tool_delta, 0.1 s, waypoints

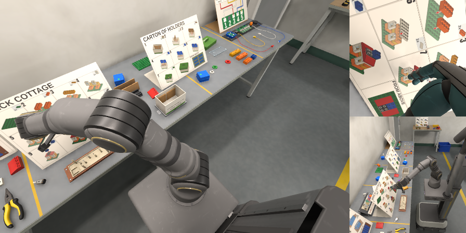R -372 519 333, 40 88 26, -65 6 76, 81, tips 13 -10 103, 17 89 104, 3 90 105. Base. Head -40 55. Camera 1467, 0 82 58, 100 0 0

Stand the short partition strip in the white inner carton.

R490496506503503507500t500508501i500496501m500496500 B500500500
